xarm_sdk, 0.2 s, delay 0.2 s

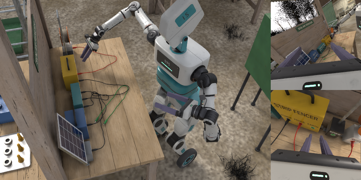R 419 -632 94, 59 -11 -80, -17 -99 1, 34. L 377 235 424, 38 -92 -11, -89 -33 -32, 128. Base. Camera 1057 928 1592, -39 -54 -75, -81 59 0
right.set_servo_cartesian([418.8, -632.2, 94.1, 179.0, -37.3, -9.1])
right.set_gripper_position(224)
left.set_servo_cartesian([376.6, 235.5, 423.6, -108.6, -70.4, -139.9])
left.set_gripper_position(850)
base.move(0.0, 0.0, 0.0)

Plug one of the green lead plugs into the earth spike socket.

right.set_servo_cartesian([443.8, -522.3, 92.0, 179.7, -37.9, -1.7])
left.set_servo_cartesian([376.7, 235.5, 423.6, -108.6, -70.4, -139.9])
base.move(0.1, 0.0, 0.0)
